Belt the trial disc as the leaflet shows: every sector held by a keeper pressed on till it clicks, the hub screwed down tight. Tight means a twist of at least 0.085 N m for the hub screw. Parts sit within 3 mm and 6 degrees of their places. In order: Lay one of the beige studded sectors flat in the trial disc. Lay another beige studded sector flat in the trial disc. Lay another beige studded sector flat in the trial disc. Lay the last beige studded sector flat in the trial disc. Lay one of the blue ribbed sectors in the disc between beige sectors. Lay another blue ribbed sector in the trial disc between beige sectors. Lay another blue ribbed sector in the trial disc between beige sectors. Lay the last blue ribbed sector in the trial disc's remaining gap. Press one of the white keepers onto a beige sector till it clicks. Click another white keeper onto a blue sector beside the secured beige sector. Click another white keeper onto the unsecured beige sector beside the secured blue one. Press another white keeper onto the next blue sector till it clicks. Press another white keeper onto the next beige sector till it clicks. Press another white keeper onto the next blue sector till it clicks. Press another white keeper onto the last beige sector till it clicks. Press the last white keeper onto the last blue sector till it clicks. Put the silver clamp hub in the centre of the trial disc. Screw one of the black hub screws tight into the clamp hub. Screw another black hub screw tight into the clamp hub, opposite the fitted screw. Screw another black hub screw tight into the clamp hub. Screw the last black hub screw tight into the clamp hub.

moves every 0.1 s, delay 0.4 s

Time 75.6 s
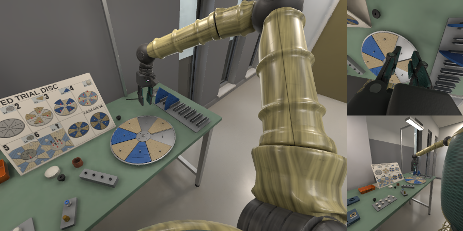C541 R466618424487599492594515532030e569514373 E469541

R534496525499539494500e493486492
R533496525499538494500
R528497521499532495500
R522499517499526496500
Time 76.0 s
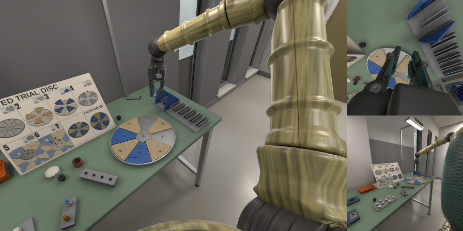C541 R480614435491600500597508476030e571506368 E469541

R514506510499517497500
R506511504500508498500e496504503
R502509501e499504503
hold
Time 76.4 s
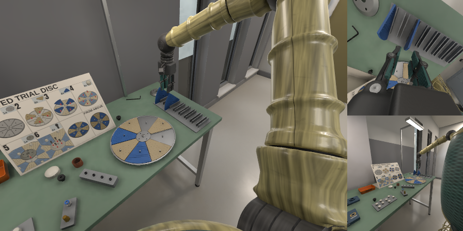C541 R493613445499600500572501430030e567502366 E469541

hold
hold
hold
hold
